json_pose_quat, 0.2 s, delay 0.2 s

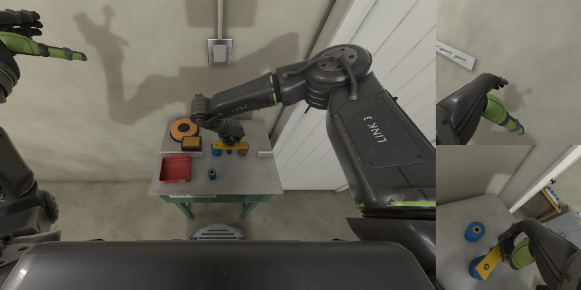R 456 -48 89, -1 -1 -100, 35 -94 1, 31, tips 13 24 124, 24 70 125, 6 71 125, -10 43 56, -22 42 51. L 461 347 443, 88 -38 -30, -48 -77 -43, 96, tips 15 12 123, 21 -106 124, 4 -106 125, -13 -107 122, -28 -104 102. Base. Head 0 54. Camera 95 3 561, 58 0 -81, 0 -100 0
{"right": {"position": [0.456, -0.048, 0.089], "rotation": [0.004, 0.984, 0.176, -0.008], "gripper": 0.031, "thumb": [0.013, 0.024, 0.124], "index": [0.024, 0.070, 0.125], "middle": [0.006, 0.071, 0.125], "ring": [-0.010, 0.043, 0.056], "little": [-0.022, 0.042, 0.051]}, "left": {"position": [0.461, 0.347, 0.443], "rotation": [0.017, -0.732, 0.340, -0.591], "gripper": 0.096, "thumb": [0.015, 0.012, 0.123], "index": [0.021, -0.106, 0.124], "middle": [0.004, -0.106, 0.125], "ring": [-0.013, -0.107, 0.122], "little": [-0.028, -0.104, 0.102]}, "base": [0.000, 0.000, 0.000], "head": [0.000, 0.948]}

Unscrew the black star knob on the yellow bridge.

{"right": {"position": [0.456, -0.049, 0.090], "rotation": [0.003, 0.810, 0.587, -0.003], "gripper": 0.016, "thumb": [0.018, 0.057, 0.112], "index": [0.022, 0.053, 0.120], "middle": [0.006, 0.054, 0.118], "ring": [-0.010, 0.044, 0.056], "little": [-0.021, 0.041, 0.051]}, "left": {"position": [0.461, 0.347, 0.442], "rotation": [0.018, -0.731, 0.340, -0.591]}}
